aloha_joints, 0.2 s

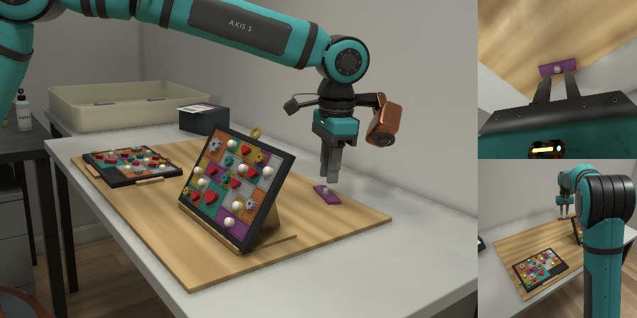R joints 41 22 84 0 74 -7, 673 -530 59, 0 0 -100, 56 83 0, 25. Camera -31 -959 354, 68 66 -32, 70 -71 3
[0.714, 0.386, 1.462, 0.004, 1.285, -0.116, 0.23]

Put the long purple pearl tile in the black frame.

[0.714, 0.394, 1.478, 0.005, 1.264, -0.116, 0.25]
